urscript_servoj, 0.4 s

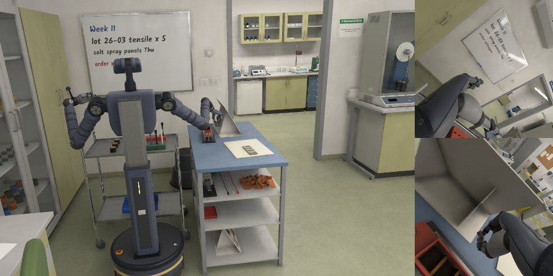R joints 22 47 8 83 8 -96 60, 489 -635 976, 0 0 -100, 18 -98 0, 5, tips 15 33 124, 16 60 126, 7 45 62, -10 43 56, -22 41 51. L joints 16 32 32 118 85 -66 67, 508 326 1280, 36 -93 8, -93 -35 4, 96, tips 15 12 123, 21 -106 124, 4 -106 125, -13 -107 122, -28 -104 102. Torso joints 768. Base. Camera -1978 -177 1661, 94 -14 -31, -16 -99 -4
servoj([0.3810, 0.8132, 0.1358, 1.4560, 0.1368, -1.6793, 1.0422]) # right
rq_move(241) # right
set_thumb([0.015, 0.033, 0.124]) # right
set_index([0.016, 0.060, 0.126]) # right
set_middle([0.007, 0.045, 0.062]) # right
set_ring([-0.010, 0.043, 0.056]) # right
set_little([-0.022, 0.041, 0.051]) # right
servoj([0.2757, 0.5518, 0.5643, 2.0570, 1.4753, -1.1503, 1.1755]) # left
rq_move(0) # left
set_thumb([0.015, 0.012, 0.123]) # left
set_index([0.021, -0.106, 0.124]) # left
set_middle([0.004, -0.106, 0.125]) # left
set_ring([-0.013, -0.107, 0.122]) # left
set_little([-0.028, -0.104, 0.102]) # left
set_torso([0.768])
set_base([0.000, 0.000, 0.0000])

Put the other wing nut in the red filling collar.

servoj([0.7059, 0.6514, -0.1024, 1.1855, -0.0111, -1.6328, 1.0854]) # right
rq_move(255) # right
set_thumb([0.016, 0.042, 0.122]) # right
set_index([0.017, 0.051, 0.123]) # right
set_little([-0.021, 0.041, 0.051]) # right
servoj([0.2756, 0.5518, 0.5649, 2.0568, 1.4768, -1.1508, 1.1746]) # left
set_base([0.000, 0.000, -0.0005])
